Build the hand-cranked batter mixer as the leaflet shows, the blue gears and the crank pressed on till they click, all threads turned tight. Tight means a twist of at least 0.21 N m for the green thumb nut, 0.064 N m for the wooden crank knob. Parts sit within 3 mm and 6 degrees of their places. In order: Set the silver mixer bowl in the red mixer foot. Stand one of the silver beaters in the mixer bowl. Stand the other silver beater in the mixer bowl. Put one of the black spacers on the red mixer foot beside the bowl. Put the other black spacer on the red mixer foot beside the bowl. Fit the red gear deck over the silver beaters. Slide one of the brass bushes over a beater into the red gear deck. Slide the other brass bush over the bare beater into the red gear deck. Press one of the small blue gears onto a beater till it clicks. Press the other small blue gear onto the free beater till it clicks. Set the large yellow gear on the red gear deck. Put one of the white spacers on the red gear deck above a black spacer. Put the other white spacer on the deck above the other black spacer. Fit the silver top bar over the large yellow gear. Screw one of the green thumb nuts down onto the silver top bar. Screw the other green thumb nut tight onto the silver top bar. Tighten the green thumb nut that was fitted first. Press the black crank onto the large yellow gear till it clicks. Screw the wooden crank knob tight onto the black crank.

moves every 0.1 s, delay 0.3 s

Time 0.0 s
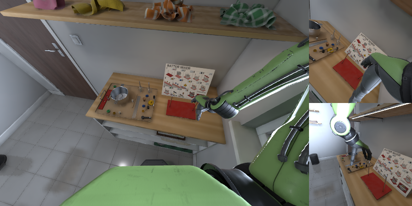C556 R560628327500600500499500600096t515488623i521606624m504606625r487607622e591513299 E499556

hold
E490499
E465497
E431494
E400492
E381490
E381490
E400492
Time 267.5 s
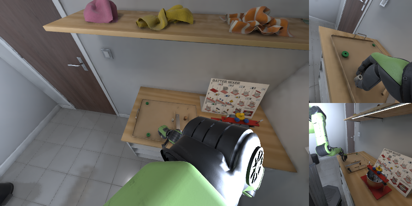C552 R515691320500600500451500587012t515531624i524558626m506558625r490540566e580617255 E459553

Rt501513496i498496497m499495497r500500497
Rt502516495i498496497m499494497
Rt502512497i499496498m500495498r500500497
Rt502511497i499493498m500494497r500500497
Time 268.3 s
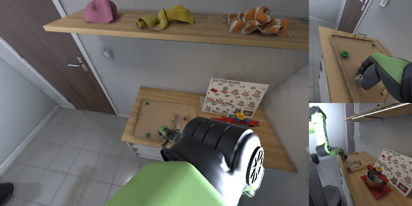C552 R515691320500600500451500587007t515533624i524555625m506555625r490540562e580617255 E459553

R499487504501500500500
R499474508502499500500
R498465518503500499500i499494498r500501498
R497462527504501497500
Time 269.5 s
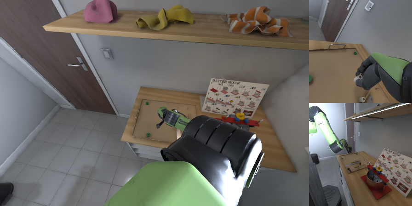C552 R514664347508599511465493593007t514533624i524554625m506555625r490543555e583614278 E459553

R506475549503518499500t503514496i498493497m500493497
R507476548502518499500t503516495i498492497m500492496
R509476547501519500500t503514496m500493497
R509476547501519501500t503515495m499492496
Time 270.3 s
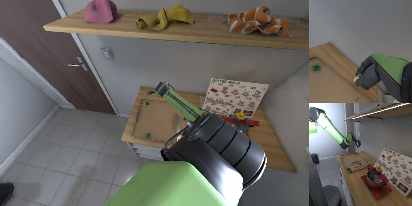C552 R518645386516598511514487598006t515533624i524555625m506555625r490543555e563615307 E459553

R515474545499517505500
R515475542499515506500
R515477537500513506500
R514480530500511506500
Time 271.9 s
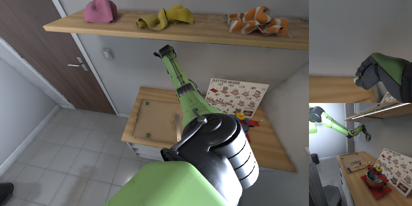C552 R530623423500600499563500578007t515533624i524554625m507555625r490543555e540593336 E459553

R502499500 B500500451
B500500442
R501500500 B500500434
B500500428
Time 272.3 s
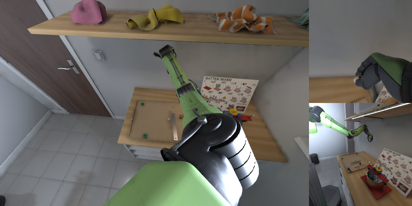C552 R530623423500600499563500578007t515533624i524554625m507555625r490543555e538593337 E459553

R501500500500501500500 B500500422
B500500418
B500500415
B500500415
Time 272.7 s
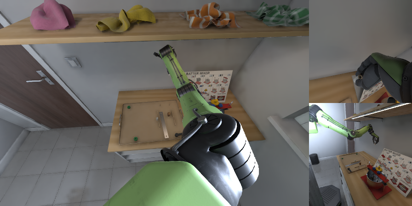C552 R531623423500600499563500577007t515533624i524554625m507555625r490543555e537593337 E459553

B500500416
B500500419
B500500423
B500500429
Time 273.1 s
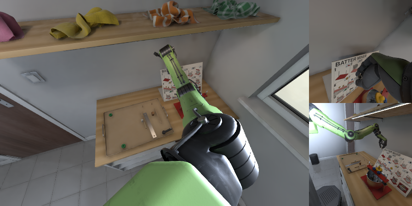C552 R531623423500600499564501577007t515533624i524554625m507555625r490543555e537593337 E459553

B500500436
R499499499 B500500444
Rt503512496 B500500453
R498500499 B500500464
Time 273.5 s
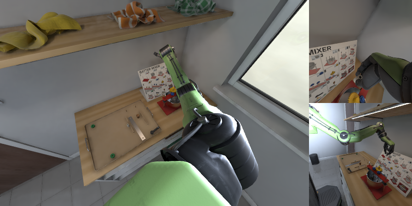C552 R531623423500600499564501577007t515533624i524554625m507555625r490543555e537593337 E459553

B500500475
R498500500 B500500487
R498499500
hold
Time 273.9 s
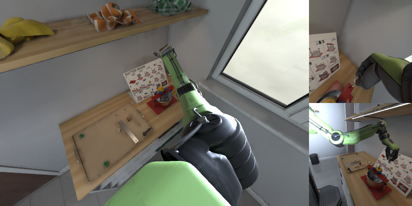C552 R530623423500600499564501577007t515533624i524555625m507555625r490543555e539593337 E459553

hold
R500500500500500500500
hold
R500500500
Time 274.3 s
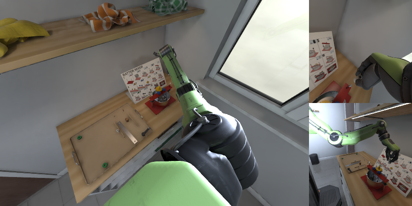C552 R530623423499600499564501577007t515533624i524555625m507555625r490543555e540593336 E459553

hold
hold
R506511499500502500500
R512522499500504500500
R511529499500504500500
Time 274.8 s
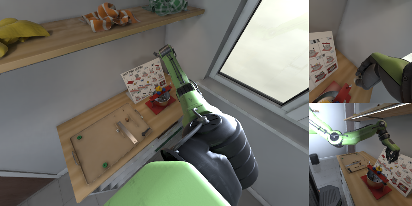C552 R530623423499600499564501577007t515533624i524555625m507555625r490543555e540593336 E459553

R506527499
R501523498
R500517498500499500500
R500510499
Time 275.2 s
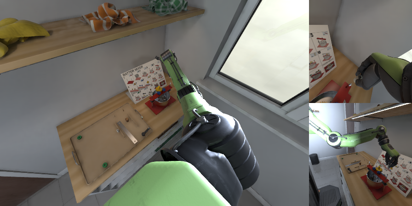C552 R533631423499600499567501574007t515533624i524555625m507555625r490543555e541595335 E459553

hold
hold
hold
hold
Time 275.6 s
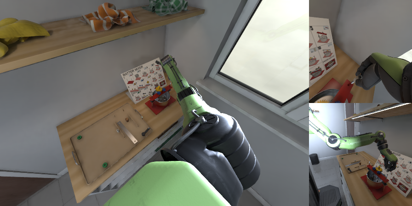C552 R534638423499600499566501575007t515533624i524555625m507555625r490543555e541597334 E459553

hold
R500499500
hold
R500499500
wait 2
R501501499501497498500
R501502499502495497500
R502503499502494497500
R501504500502494497500
R500506500501495498500
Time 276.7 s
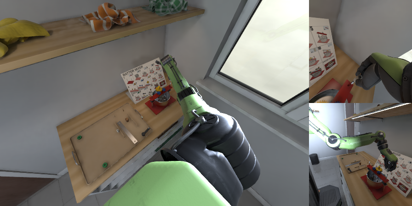C552 R534637423500600500565500576007t515533624i524555625m507555625r490543555e542597333 E459553

R500507500
R500505500
hold
hold
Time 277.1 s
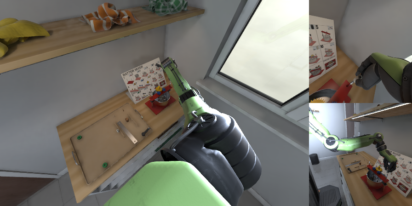C552 R535639423504600502559496581007t515533624i524555625m507555625r490543555e544599331 E459553

hold
R499504499501499500500
R499509499501498500500
R499510499
R500507500500499500500
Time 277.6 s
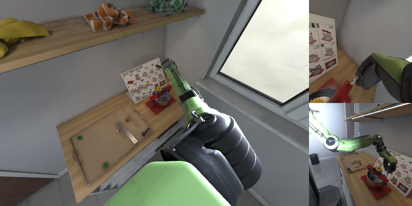C552 R535641423504600502559496581007t515533624i524555625m507555625r490543555e544600331 E459553

hold
hold
R500500500
hold
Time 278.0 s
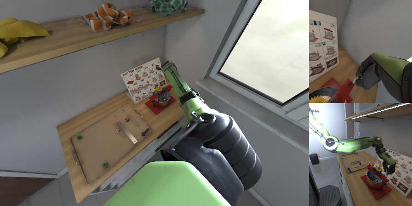C552 R535644423504600503557495582007t515533624i524555625m507555625r490543555e544601330 E459553

R500502500
R499510500500498500500
R499519500499497500500
R499524500499496500500
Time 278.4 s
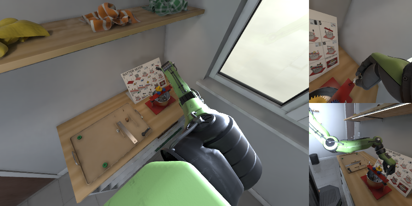C552 R535644423504600503557495582007t515533624i524555625m507555625r490543555e544601330 E459553

R499522500500496500500
R499518499500497500500
R499513499500498500500
R499507500
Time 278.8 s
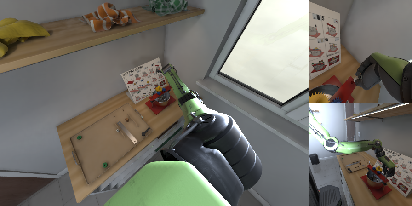C552 R535651423504600502554496584006t515533624i524555625m507555625r490543555e543602330 E459553

R499503500500499500500t502513496i497492497m499493496
Rt502514496
Rt503515495i497491496m499492496
Rt502512496i499493497m499494497
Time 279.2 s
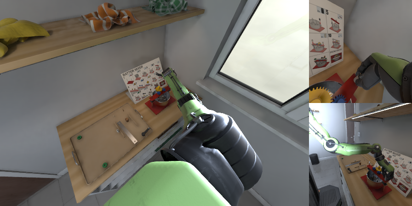C552 R534656423504600502551496586006t516533624i524555625m507555626r490543555e542603329 E459553

R500500499t501504499i500498499m500498499
Rt500499500i500501500m500501500
Rt500497500i500502500m501502500
Rt500496500i500503500m500503500
Rt500496500i500504500m500504500
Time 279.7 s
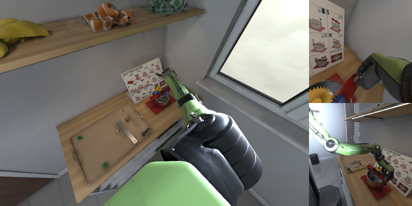C552 R534656423504600503550496586007t515533624i524556625m506556625r490543555e542603329 E459553

Rt500491501i500514500m500514500r500498505
Rt500495501i500511500m500512500r500497506
Rt500497500i500507500m500507500r500497507
R500498500r500500506
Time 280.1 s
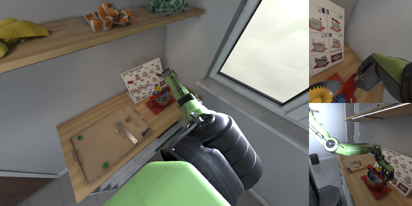C552 R534657422504600502550496586016t515529624i524560626m506560625r490543556e543603329 E459553

R500487500500503500500
R499473500500505500500
R494461498501502499500r500500501
R487457495501497497500t500498500i500501500m500501500
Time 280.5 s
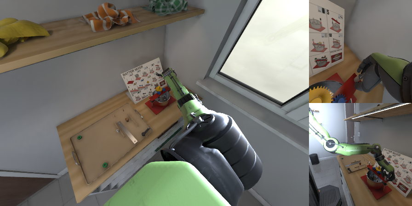C552 R534656422504600502551496586030t515525624i524569626m506570625r490540564e543603329 E459553

R478462487501491495500
R470471480500486494500
R465482473500483494500
R464488471501482495500
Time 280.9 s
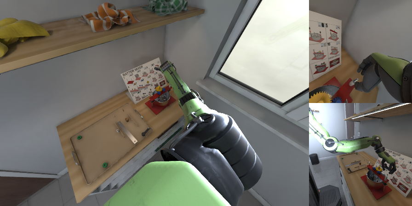C552 R531641421506600504551493586031t515524624i524570626m506570625r490540566e544602329 E459553

R465494469502482496500
R466497468502482497500
R466500466502482498500
R466503465502482499500
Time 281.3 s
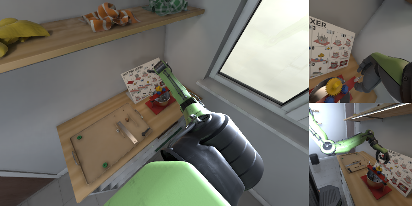C552 R518633411513599508529489595032t515523624i524570626m506570625r490540566e546606325 E459553

R467506464503482500500
R468508462503482501500
R468511460502482502500
R468514459501483502500
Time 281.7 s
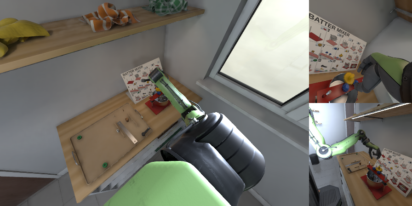C552 R505633397513598515503485599032t515523624i524570626m506570625r490540566e548613317 E459553

R469518458500484503500
R471521459499486504500
R474527460497488504500
R476531462495489503500
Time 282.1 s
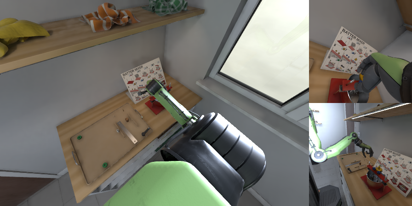C552 R492638381506598520479482596032t515523624i524570626m506570625r490540566e549621306 E459553

R480536467494492502500
R483539472493494502500
R488539478493496500500
R491537483493497499500
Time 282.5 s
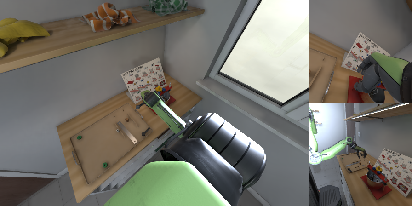C552 R482649365498599516464484592032t515523624i524570626m506570625r490540566e547628292 E459553

R495533489494499499500
R497529492495500499500
R498523494496500499500
R498518495497499499500
